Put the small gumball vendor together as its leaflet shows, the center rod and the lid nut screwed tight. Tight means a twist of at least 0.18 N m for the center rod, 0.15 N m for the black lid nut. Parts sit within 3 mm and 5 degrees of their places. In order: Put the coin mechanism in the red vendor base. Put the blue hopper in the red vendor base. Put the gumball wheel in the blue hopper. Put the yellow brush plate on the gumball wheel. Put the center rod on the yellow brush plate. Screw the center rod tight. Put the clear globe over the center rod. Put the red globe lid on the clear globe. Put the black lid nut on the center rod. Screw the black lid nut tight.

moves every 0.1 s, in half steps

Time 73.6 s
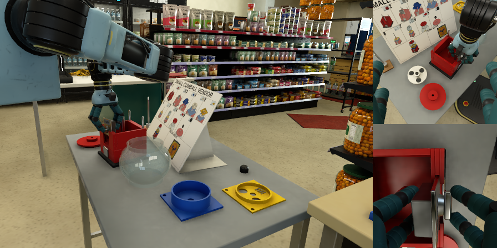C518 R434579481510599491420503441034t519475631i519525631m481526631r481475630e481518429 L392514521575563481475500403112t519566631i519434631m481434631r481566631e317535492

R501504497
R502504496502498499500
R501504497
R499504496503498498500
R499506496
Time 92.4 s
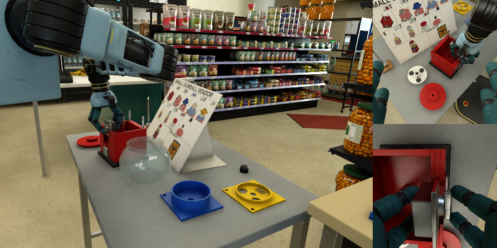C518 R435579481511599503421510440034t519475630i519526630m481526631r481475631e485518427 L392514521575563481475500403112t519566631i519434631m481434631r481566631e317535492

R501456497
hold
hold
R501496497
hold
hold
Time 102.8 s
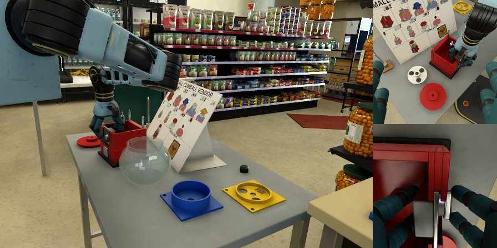C518 R434588481502600506423505437034t519476630i519526631m481525631r481475631e487523423 L392514521575563481475500403112t519566631i519434631m481434631r481566631e317535492

R501502497502504503500
R501504497502508503500
R501504497505512504500
R501502497507514503500
R501502497505512504500
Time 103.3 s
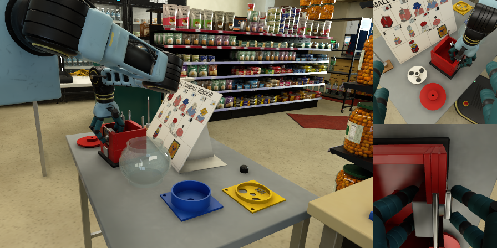C518 R435588480501600508419506442034t519476630i519526631m481526631r481476631e487524422 L392514521575563481475500403112t519566631i519434631m481434631r481566631e317535492

R499504498502508503500
hold
R502506499497500502500
R500506500496494501500
R500504500493492497500
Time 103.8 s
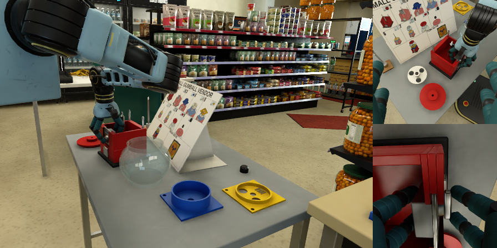C518 R434589481501600507418505442034t519475630i519525630m481526631r481476631e487524422 L392514521575563481475500403112t519566631i519434631m481434631r481566631e317535492

R500502500495488496500
R501502497495490496500
R501502497496492498500
hold
R501498497500500500500
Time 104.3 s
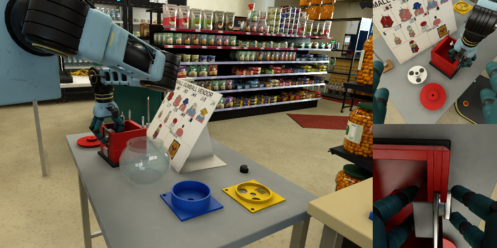C518 R434589481504600504422505438034t519476630i519526630m481526631r481475631e485523424 L392514521575563481475500403112t519566631i519434631m481434631r481566631e317535492

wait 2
Rt500515496m499473489
hold
Rt500513497i500477493m500477492r500521493
Rt500505499i500490498m500490498r500509498
Rt500499500i500501500m500501500r500499500
Rt500497500i500503500m500503500r500497500
Rt500496500i500504500m500504500r500496500
Rt500492500i500508500m500508500r500491500
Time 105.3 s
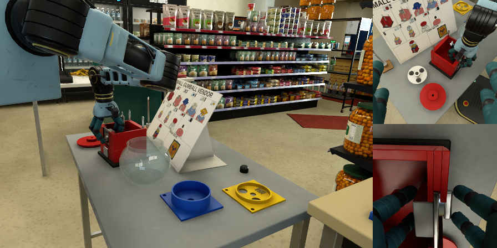C518 R434589481504600504422505438040t519472630i519529631m481529631r481472631e486523424 L392514521575563481475500403112t519566631i519434631m481434631r481566631e317535492

Ri500506500m500506500r500493500
Ri500504500
hold
R501498497t500499501
R501496497
R501484497
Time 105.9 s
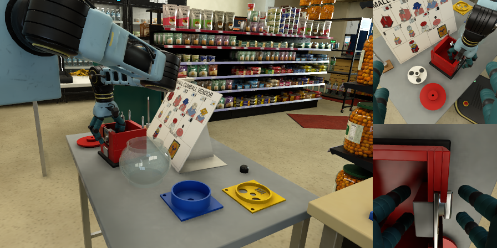C518 R434588481503600504422505438053t519465631i519534631m481534631r481466631e486523424 L392514521575563481475500403112t519566631i519434631m481434631r481566631e317535492

R499470498
R499458498
R501450497
R501442497
R501430497
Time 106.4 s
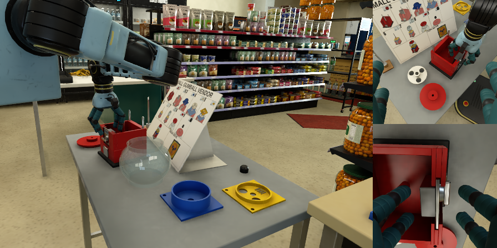C518 R434579481503600505422505438053t519465631i519534631m481534631r481466631e487520424 L392514521575563481475500403112t519566631i519434631m481434631r481566631e317535492

R502406496
R505380494499498498500
R527368479488496489500
R553370461474492479500e511394512
R583392441458492468500e509366506 Le500500500
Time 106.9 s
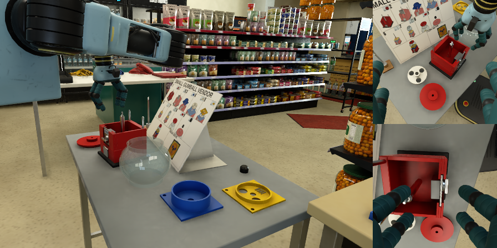C518 R440556477510599497424506435053t519465631i519535631m481535631r481466631e490508426 L392514521575563481475500403112t519566631i519434631m481434631r481566631e317535492

R604416426446494460500e501350502
R619446416439500454500e493356493
R626468408438506453500e483372490
R630490403441510456500e478388486
R631508400444514458500e475410488
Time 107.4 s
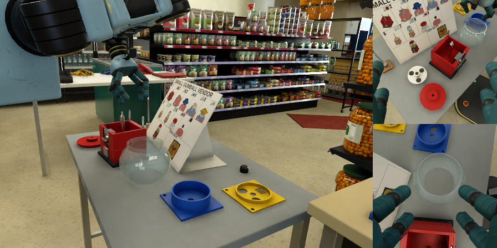C518 R464547459538584460425502434053t519465631i519535631m481535631r481466631e490481424 L392514521575563481475500403112t519566631i519434631m481434631r481566631e317535492

R631526400452520465500e489448488
R629542402458524471500e511488485
R622558402468528481500e533516477
R616574401477528487500e549536469
R608588404489528495500e567548449
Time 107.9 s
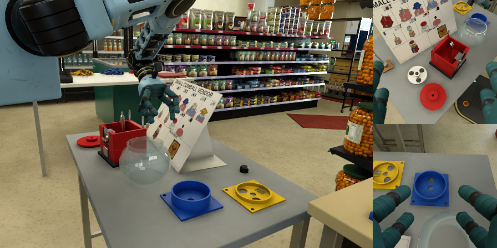C518 R489557439540564434415500448053t519465631i519535631m481535631r481466631e493476419 L392514521575563481475500403112t519566631i519434631m481434631r481566631e317535492

R598600406504526502500
R585610412518524509500e577554418
R571614417528522512500e580564394
R553604429528518512500e570576394
R539590444523514509500e554578405
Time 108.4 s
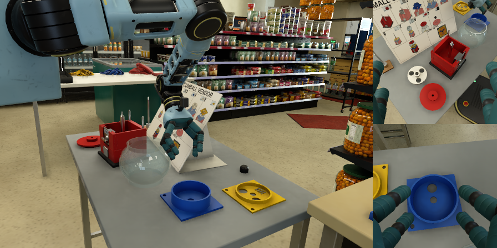C518 R504579423524574437407499463053t519465631i519535631m481535631r481466631e508489403 L392514521575563481475500403112t519566631i519434631m481434631r481566631e317536492

R523560462515508504500e530554438
Re515532465
R503512491
R501502497
hold
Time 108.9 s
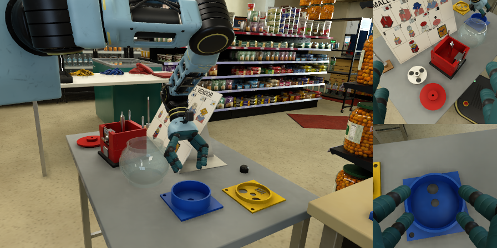C518 R506585420522577440406500465053t519465631i519535631m481535631r481466631e512496394 L392514521575563481475500403112t519566631i519434631m481434631r481566631e317535492

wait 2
R502510492504500502500t500497500i500504500m500504500r500496500e506512484
R504522485507502503500t500485500i500516500m500516500r500484500e507522471
R506536477509502503500t500473500i500527500m500527500r500473500e509532464
R508542473509502503500t500471497i500532497m500532497r500468497e508536463
R506542474507500503500t500478496e506536467
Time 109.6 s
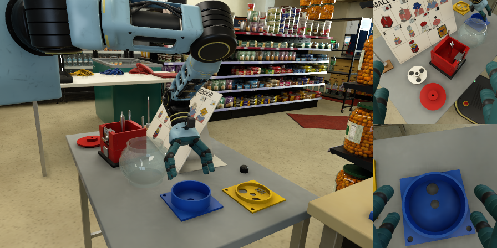C518 R507590417520580443406500466101t519440631i519558631m481558632r481442631e513500389 L392514521575563481475500403112t519566631i519434631m481434631r481566631e317535492

R506540477e503534476
R505534482e501524487
R504530485
R504526485
R504524488
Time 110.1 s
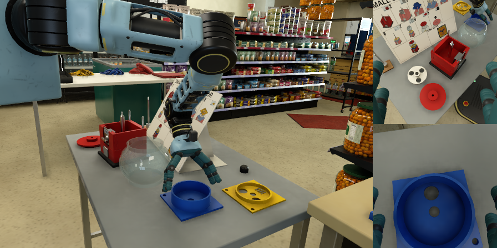C518 R508597414520581444406499466111t519429628i519571628m481571629r481430628e514505386 L392514521575563481475500403112t519566631i519434631m481434631r481566631e317535492

R504524488
R502522489e499520491
R502514492e500514493
hold
hold
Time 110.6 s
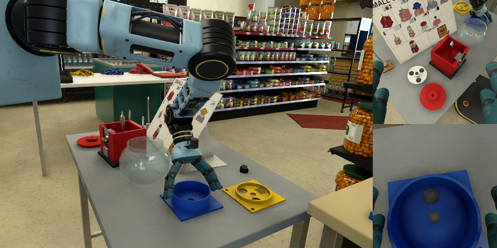C518 R509601412520581445406499466111t519429628i519571628m481571629r481430628e513508385 L392514521575563481475500403112t519566631i519434631m481434631r481566631e317536492

hold
hold
Rm500494502r500508503
Rm500487504r500515505
Rm500482506r500518506
Rm500483504r500518504
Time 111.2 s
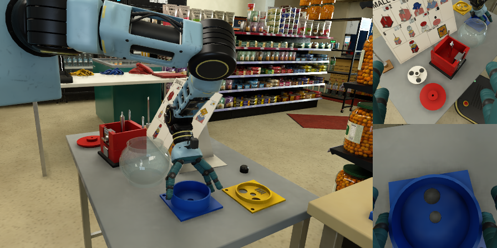C518 R509601412520581445406500466111t519429628i519571628m481563631r481438631e514508385 L392514521575563481475500403112t519566631i519434631m481434631r481566631e317536492

Rm500482504r500518504
Rm500482504r500518504
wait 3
R501480497
R501454497
R502416496502498499500
R501386497
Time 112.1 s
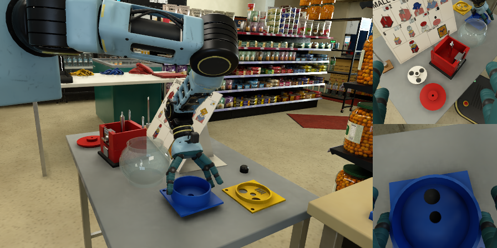C518 R509595412520581445406500465111t519429628i519571628m481562632r481439632e514505383 L392514521575563481475500403112t519566631i519434631m481434631r481566631e317536492

R494362502503494501500
R482352512504494502500
R460362540504504502500
R437380567502522503500e492452549
R417406591501542502500
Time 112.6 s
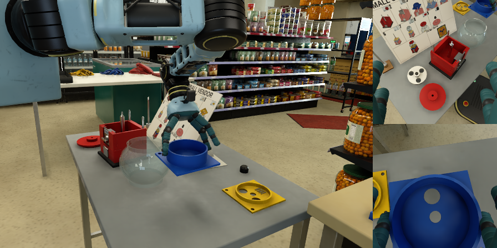C518 R504568417519583448406500466111t519429628i519571628m481562632r481439632e515493378 L392514521575563481475500403112t519566631i519434631m481434631r481566631e317536492

R406424606499558503500e477462608
R400438615498568501500e469470614
R396448617498572501500e462480614
R394454621500574500500
R394460621501572502500
